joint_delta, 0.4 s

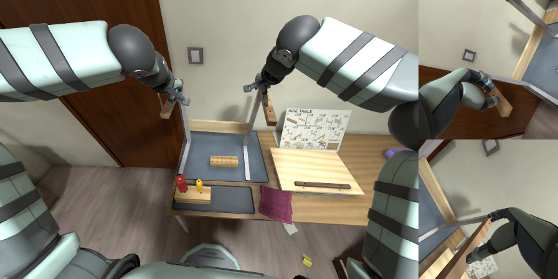R joints 132 17 70 73 73 1 -51, 625 -143 544, 17 -26 -95, 98 18 12, 81, tips 12 -11 103, 20 89 104, 5 89 105, -8 34 55. L joints 150 27 57 101 66 -5 -36, 546 172 546, 17 25 -95, -97 19 -13, 18, tips 13 -24 104, 20 -54 105, 5 -55 105, -8 -34 55. Torso joints 829. Base. Head 6 48. Camera 134 8 821, 67 6 -74, 10 -100 0

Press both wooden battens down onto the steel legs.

R505500482510485494511490t500511501i500490501m500493500r500500500 L497503498506497506502501t500500500i500500500m500500500r500500500 B500500500
